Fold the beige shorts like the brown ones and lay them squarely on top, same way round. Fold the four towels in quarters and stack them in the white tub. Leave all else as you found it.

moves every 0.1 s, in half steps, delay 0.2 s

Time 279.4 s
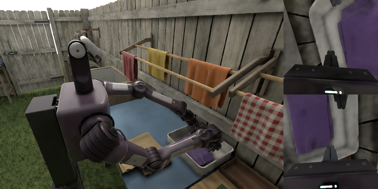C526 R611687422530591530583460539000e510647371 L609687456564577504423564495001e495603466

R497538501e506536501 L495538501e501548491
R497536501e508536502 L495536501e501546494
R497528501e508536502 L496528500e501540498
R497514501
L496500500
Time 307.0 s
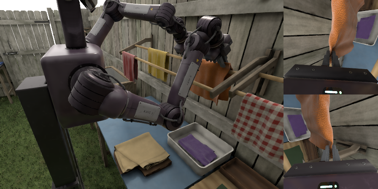C526 R596546418562571533563430534007e526584370 L573547460562571534437570466005e463488471

R490460497509500485500 L490460497506500485500
R490460497508500486497 L490458497508500486500
R490458494507500488500 L489458496507500488500
R487456495505500487500 L488458493507500488500
R483454493505500487500 L486456492507500488500
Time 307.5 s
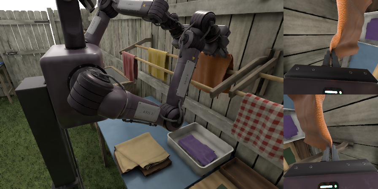C526 R594536418571559538552419528005e527584370 L571536459571559539448581472005e458484469

R482456492507500488500 L482456492508500486500
R482458492507500488500e507492497 L479458492506500485500e494500510
R480460490507500488500 L480460490505500487500
R478462489507500488500 L479464492507500488500
R477468488506500490500 L477468488506500490500
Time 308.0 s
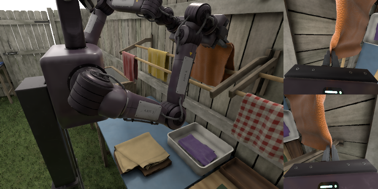C526 R589523415577547542542412522005e528581369 L567523457578547542459588478005e453482470

R471470485503500490500 L471470485505500491500
R466472482503500490500 L466470482505500491500
R463474480505500491500 L463474480505500491500
R461476479505500491500 L460476481505500491500
R462478482504500493500 L460480481504500493500
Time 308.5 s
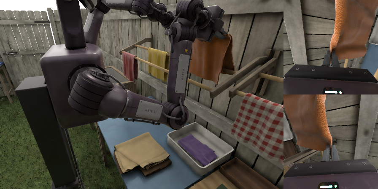C526 R583516412581539544534408519005e529581367 L560516453581539544466592482005e447479469

R474488489 L475488487501498494500
R490496497501500498500 L491496495
hold
hold
hold
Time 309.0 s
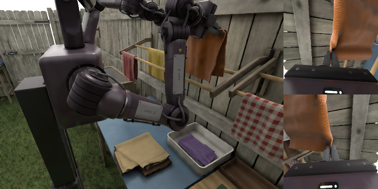C526 R577513408583534545530406516005e530581366 L554513450582534545470594484005e445478468

hold
R491496499 L491496499
R489494498 L491496499
R494496499
hold
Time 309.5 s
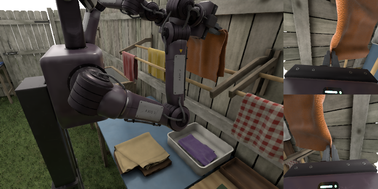C526 R577513408583534545530406516005e530581366 L554513450582534545470594484005e444478468

hold
hold
hold
hold
hold
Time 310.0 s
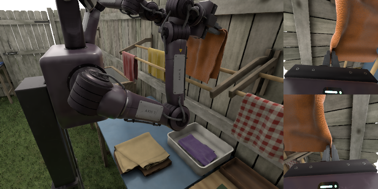C526 R577513408583535545530406516005e530581366 L554513450582534545470594484005e444478468

B498504500
B496511501
B493519502
B490526504
B488533505
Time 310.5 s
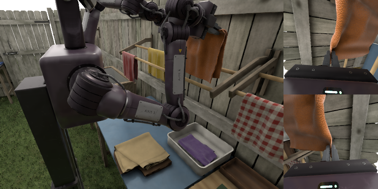C526 R576513409582535545531406516005e527581369 L553513451582534546470594484005e441478472

B486540505
L493498503500502500500 B483545505
B481550506
L497498498 B480553506
B479557507
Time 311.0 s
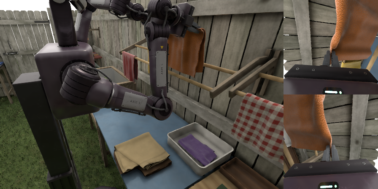C526 R559513430582534546530406517005e511580389 L536513471582534546470594483005e422478490

B478560508
B477562508
B476562507
B476563507
B477562508
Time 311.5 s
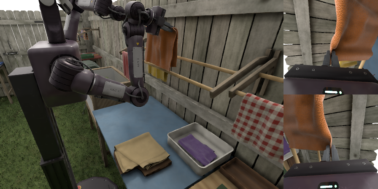C526 R534513459580534549530406518005e486581416 L509513499580534549470594482005e395478515

B478560508
B478557507
B479554506
B481550506
B484545506
